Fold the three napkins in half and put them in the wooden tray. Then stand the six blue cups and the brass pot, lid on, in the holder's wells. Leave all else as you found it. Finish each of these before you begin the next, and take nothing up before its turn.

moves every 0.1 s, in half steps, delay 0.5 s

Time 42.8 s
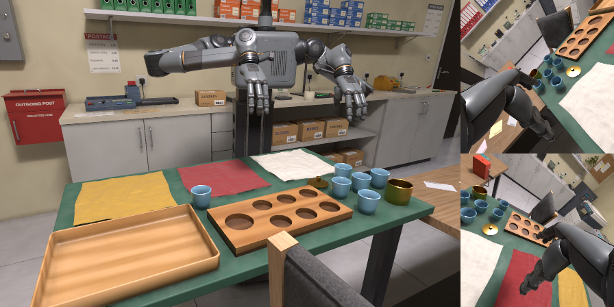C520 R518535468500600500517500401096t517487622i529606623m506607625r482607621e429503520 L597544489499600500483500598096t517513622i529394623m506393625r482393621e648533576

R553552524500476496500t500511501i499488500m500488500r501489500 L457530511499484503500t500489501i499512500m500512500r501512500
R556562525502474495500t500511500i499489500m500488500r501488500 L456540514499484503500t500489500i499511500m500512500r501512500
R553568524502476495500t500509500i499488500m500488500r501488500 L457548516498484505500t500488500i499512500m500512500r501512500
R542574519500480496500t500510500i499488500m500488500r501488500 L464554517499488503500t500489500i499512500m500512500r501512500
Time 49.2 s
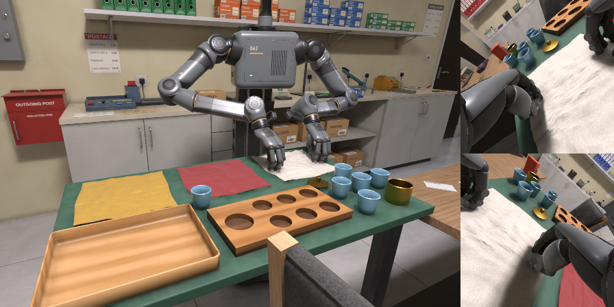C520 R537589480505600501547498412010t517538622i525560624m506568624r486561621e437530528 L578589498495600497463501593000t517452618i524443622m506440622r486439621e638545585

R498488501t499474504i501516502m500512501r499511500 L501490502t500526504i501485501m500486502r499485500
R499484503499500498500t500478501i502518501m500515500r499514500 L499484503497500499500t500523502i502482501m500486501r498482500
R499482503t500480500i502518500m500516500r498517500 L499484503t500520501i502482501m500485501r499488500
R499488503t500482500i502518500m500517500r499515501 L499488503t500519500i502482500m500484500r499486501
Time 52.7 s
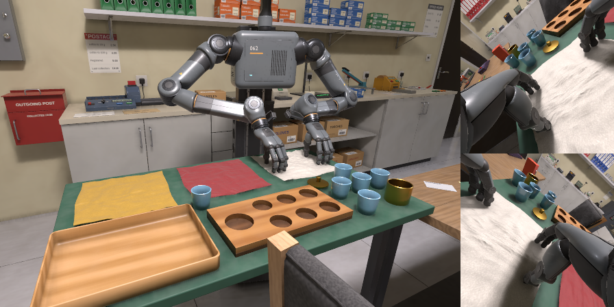C520 R537589480506600499546497411072t516502624i528591625m506591624r483591621e437531529 L578588499496600496463502593072t516498624i528409625m506409625r483409621e638545586

Rr500498500 Lt501497500i500501500m500501500r500501500
Rt501505500i500498500m500498500r501494500
Rt500502500r500499500 Lt501497501
Rt501505500i500497500r500496500 Lt501497501i500501500
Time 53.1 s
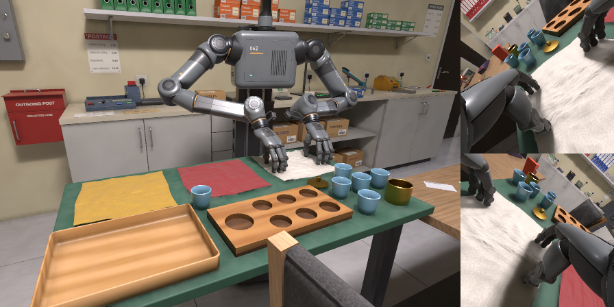C520 R537589480506600499546497411072t516502624i528591625m506591624r483591621e437531529 L578588499496600496463502593072t516498623i528409625m506409625r483409621e638545586

Rt501502500m500498500r500501500 Lt501496501i500502500m500502500r500502500
Rt501505500i500498500r500495500 Lt501493500m500501499r501506500
Rt501502500i500499500r500501500 Lt501488500i500504500m500502499
Rt501503500i500501500 Lt501496500i500501500m500501500r500503500
R501506497i500499500r500501500 L501506497t501499500i500501500m500502500r500499500
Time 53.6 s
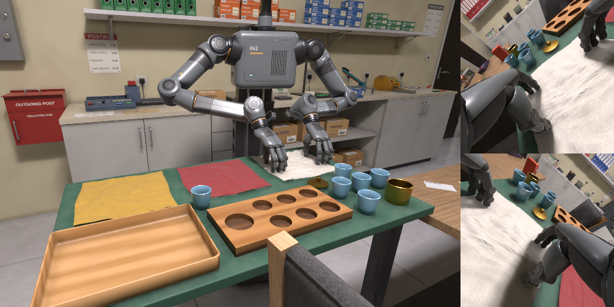C520 R537589480506600500546497411069t516503623i527588625m506589624r484587621e437531529 L578588499496600496463503593070t516497623i527410625m506410625r484410621e638545586

Rt501507501i500497500m500499500r500495500 Lt501498500
Rt501504501i500499500r500499500 Lm500501500
Rt501507501i500499500m500499500r500496500 Lt501496501r500499500
Rt501504500i500499500m500498500r500501500 Lt501495501i500502500m500502501r500501500
Rt501505500i500498500m500499500r500497500 Lt501493501m500501500r500505500
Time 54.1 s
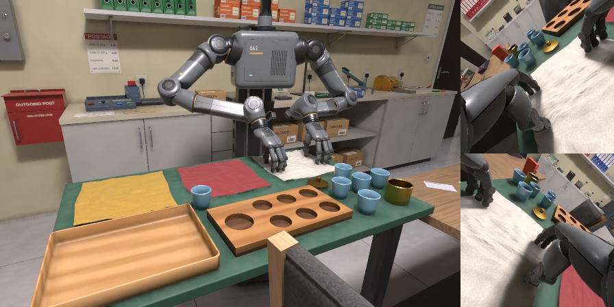C520 R537589480506600500546497411068t516504623i527588625m506588624r484587621e437531529 L578588499496600496463502593066t516495623i527413625m506412624r484415621e638545586

Rt501514500i499493500m500496500r500497500 Lt501497500m500501500r500501500
Rt502524498i499488499m500494499r500496500 Lt501494500i500502500m500501500r500504500
Rt501506500i500498500m500499500r500500501 Lt501487500i500506500m500503500r500503500
Rt501501500i501506500r500504500 Lt501498500i500501500m500501500r500499500
Rt500494501 Lt501496500i500498500r500497500
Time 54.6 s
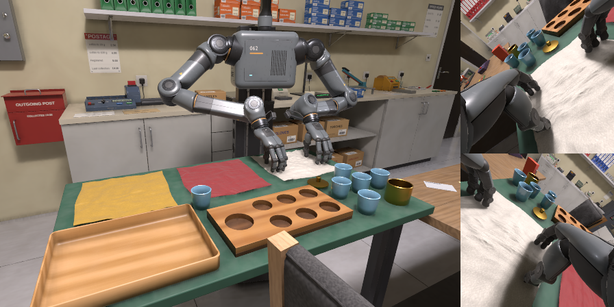C520 R537589480505600500546497411066t516504623i527585625m506586624r484584621e437531529 L578588499496600496463502593065t516496624i527414625m506414625r484414621e637545586

Rt500494500 Lm500499500
Rt500495500m500501500 Lt501495500m500499500
R498508501t500495500 Lt501494500
Rt500494500 Lt501493501
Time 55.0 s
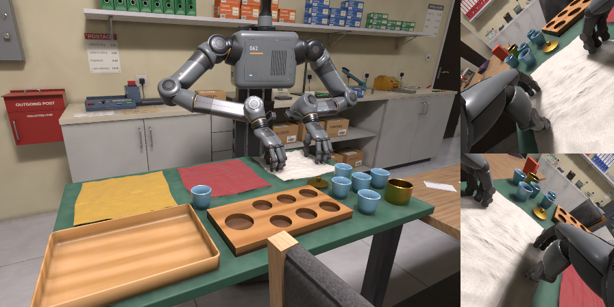C520 R537589480506600500546497411051t517513623i526578625m506583624r484582621e437531529 L577588499496600496463502593060t516494623i527418625m506416625r484419621e637545586

Lt501492501
Rt500493500
Lt502491500
hold
Rt500493500 Lt502490500
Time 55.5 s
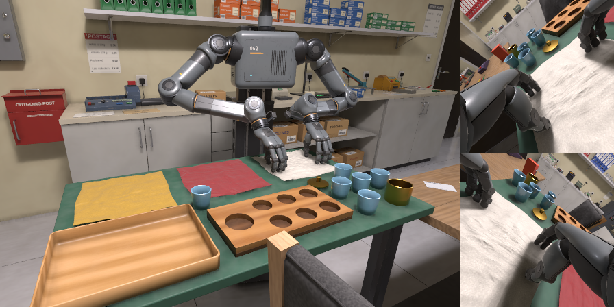C520 R537589480506600499546497411058t517511623i527585625m506585624r484585621e437531529 L578588499496600496463502593063t516495623i527415625m506415624r484415621e637545586

Rt500492500
Rt500497500r500498500 Lt501495500r500502500
Ri500498500m500498500 L503504497t501492500i500503500m500502500r500505500
Rr500499500 Lt501499500i500502500m500501500r500501500
Ri500499500m500499500 Lt501491500i500504500m500502500r500504500
L502506499t500497500i500501500m500501500r500499500
Lt501490500i500504500m500502500r500504500
Rt500499500r500498500 Lt500498500i500501500m500501500r500499500
Rt500504500i500497500m500499500r501494500 L501506497t500493500i500503500m500502500r500505500
Rt500501500i500498500m500498500r500499500 Lt500497500i500501500m500501500r500499500
Rt500504500i500497500m500499500r500496500 Lt501492500i500503500m500502500r500504500
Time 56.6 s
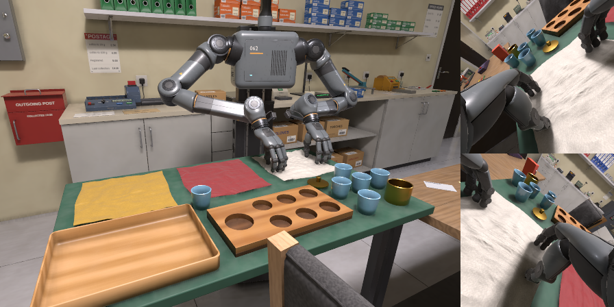C520 R537589480506600499546497411057t517510623i527583625m506584624r484584621e437531529 L578588499496600496463502593059t517494623i527418625m506417625r484419621e638545586

Rt500502500m500498500r500501500 Lt501497500i500501500m500501500r500499500
Rt500504500i500498500m500499500r500496500 Lt501492500i500503500m500502500r500504500
Rt500509500i500496500m500498500 Lt501497500i500501500m500501500r500498500
Rt500501500i500501500r500501500 Lt501491500i500504499m500502499r500504500
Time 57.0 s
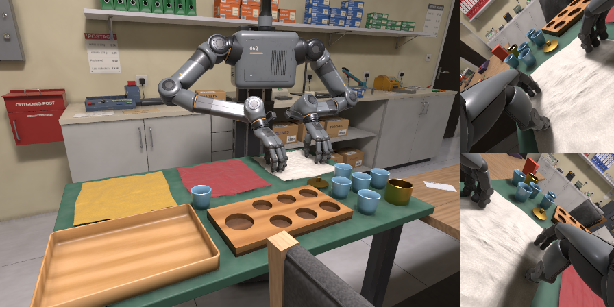C520 R537589480506600499546497411055t517511623i527582625m506583624r484580621e437531529 L578588499496600496463502593057t516493623i527420625m506418625r485421621e637545586

Ri500499500m500498500r500501500 Lt501497500i500501500m500501500r500499500
Rt500504500i500498500m500499500r500497500 Lt501491500i500503500m500502500r500505500
R499506498t500502500i500499500m500499500r500501500 Lt501484500i500506500m500503500
Rt500505500i500498500m500499500r500496500 Lt501495500i500501500m500500501r500499500
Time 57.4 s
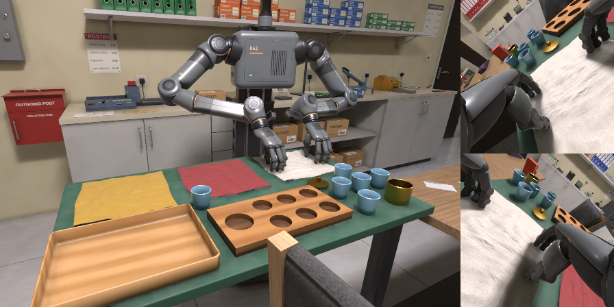C520 R537589480506600500546497411052t517512623i526579625m506581624r485578621e437531529 L577588499496600496463502593054t516493623i526423625m506420625r485423621e637545586

Rt500503500i500499500m500498500r500501500 Lt501490500i500502500m500502500r500502500
Rt500504500i500498500m500499500r500496500 Lt501494500i501494500m500499500r500496500
Rt501511499i500495499m500498499r500496500 Lt501493500
Rt500503500i500499500m500499500r500499500 Lt501492500m500499500
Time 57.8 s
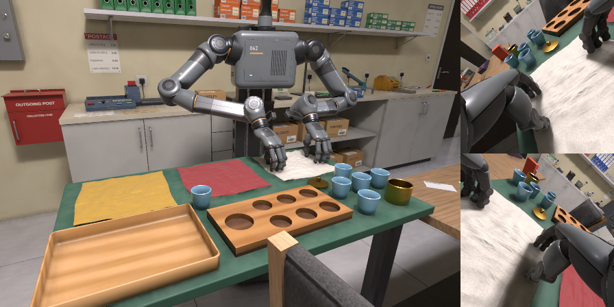C520 R537589480506600500546497411050t517512623i526578625m506580624r485577621e437531529 L577588499496600496463502593050t516492623i526427625m506422624r485426621e637545586

R500508496t501509500i500497500m500498500r500497500 Lt501495500i500501500r500501500
Rt500500501i500502501r500503500 Lt501490500i500505500m500502500r501506500
R500506496t500507500i500498500r500498500 Lt501498500i500501500r500501500
Rt501514499i500494499m500498500r500497500 Lt501487499i500504500m500503500r500504500
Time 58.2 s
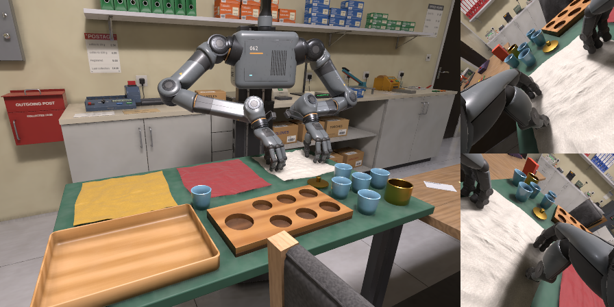C520 R537589480506600500546497411048t517513623i526576624m506578624r485575621e437531530 L577588499496600496463502593049t516489624i526424625m506422624r485424621e637545586

Rt500503500i500499500m500500501r500501500 Lt501497500i500500501m500500501r500498500
Rt500504499i500503500r500503500 Lt501488499i500505499m500502499r500504500
Lt500495500i500497500m500499500r500497500
Rt500503500r500502500 Lt501493500
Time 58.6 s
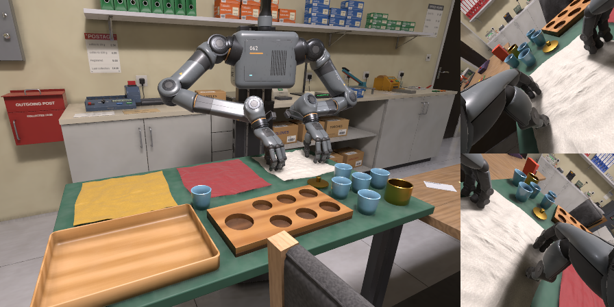C520 R537589480506600500546497411046t517513624i526575625m506576624r485575621e437531529 L577588499496600496463502593048t516489624i526426624m506424624r485427621e637545586

Rt500505500i500500501m500498499r500499500 Lt501496500i500499500m500499500r500499500
Rt500507500i500497500r501494500 Lt501492500i500505500m500502500r501506500
Rt501513498i499493499m500496499 Lt500498500i500501500m500501500r500501500
Rt501518497i499491498m500495499r500495500 Lt501489499i500503500m500502500r500504500
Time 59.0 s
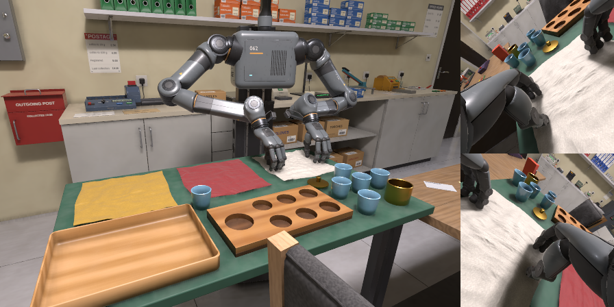C520 R537589480506600500546497411044t517515623i526575625m506576625r485575621e437531529 L577588499496600496463502593044t516487624i526428624m506425624r485428621e637545586

Rt500503500i500502500m500500501r500504500 Lt500496500i500501500m500501500r500498500
R501506497t500497501m500502501 Lt501489499i500505499m500502499r500504500
Ri500505501m500501501r500503500 Lt501498500i500498500m500501500r500498500
Lt501491499i500502500m500501500r500504500
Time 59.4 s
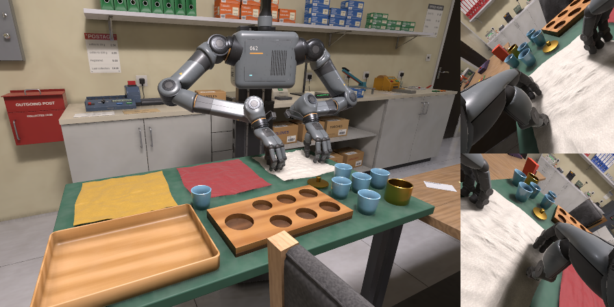C520 R537589480506600500546497411040t516516623i526572625m506574624r485571621e437531529 L577588499496600496463502593043t516487624i526429625m506425624r485429621e637545586

R498508501t500494501 Lt501483498i500505499m500503500r500503500
Lt502476496i499511498m500505499
Rt500493502 L503504497t500497500i500499500m500500501r500497500
Rt500492502 L501504497t500503501i501492501m500498501r500495500
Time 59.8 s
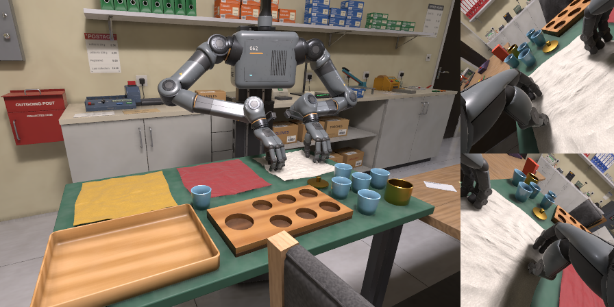C520 R537589480506600499546496411033t517524623i526573625m506574625r485574621e437531530 L577588499496600496463502593041t516487624i526431624m506427624r485430621e637545586

R498508501t500496501i500498500m500499500r500498500 L500504500i501492502m500498501r500497500
Lt500507502r500499500
Lm500499500
R499506503 Lt499508502
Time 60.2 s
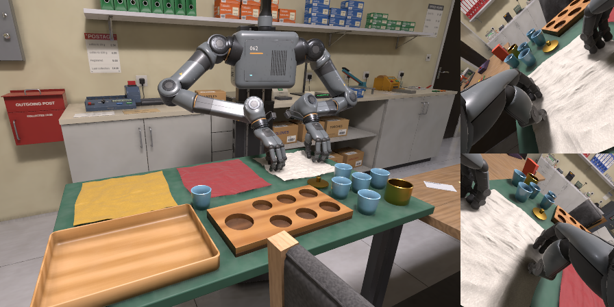C520 R537589480506600499546496411033t517523623i526573625m506573625r485574621e437531530 L578589499496600496463503593021t517471622i525437623m506431624r486432621e637545586

L499508503t499509502
Rt500495501 Lt499510502
Lt500511501m500501500
hold
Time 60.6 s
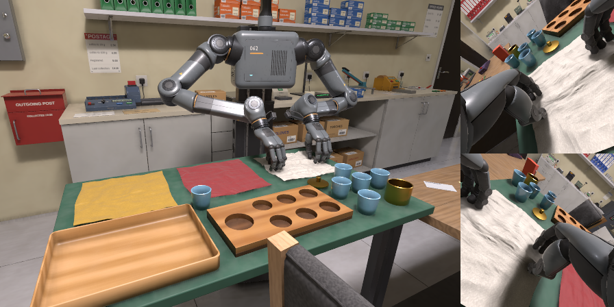C520 R537589480506600499546497411032t517524623i526571625m506572625r485572621e437531529 L578588498496600495463503593029t517474623i526429625m506428625r485428621e637545586

Rt499494500 Lt500512501
R498508501 L499508503t499513501
R499508498 L500508500
R501506497 L502508495t499513501
R500506496t500495501 L503508492
R501506493 L503508492
R501508493 L504508494
R502508495 L503508492t499505500
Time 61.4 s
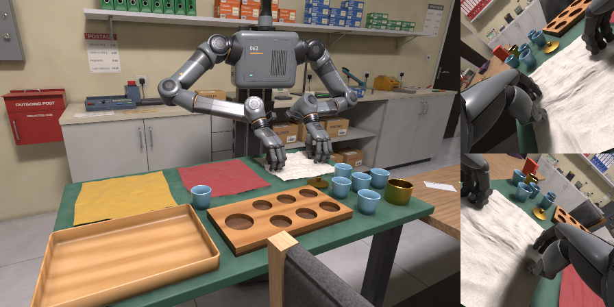C520 R537589480506600499546497411033t517523623i526571625m506572625r485572621e437531529 L578588498496600495463503593030t517476624i526429625m506429625r485428621e637545586

R502508495503500501500t499500500 L502508495502500499500t499503500
Rt499502500 L501508497504500500500t499500500
R499506498503500503500t500503500 L502506499505500502500t500498500
R499506498505500502500t500505500 L502506499t500497500
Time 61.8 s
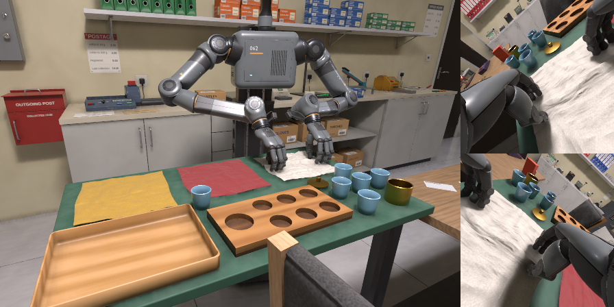C520 R538589478506600499546497411037t517518624i526571625m506572625r485572621e438531529 L579588496496600495463503593037t517483624i526429625m506429625r485428621e637545584

R499506498503500501500t500505500 L502506499t500494499i500504499m500502500r500504500
L502506499502500499500t501487498i499507498m500503499r501507500
R498508501t500503499 Lt501481497i499509498m500505499
L501508502t501486497r500505500
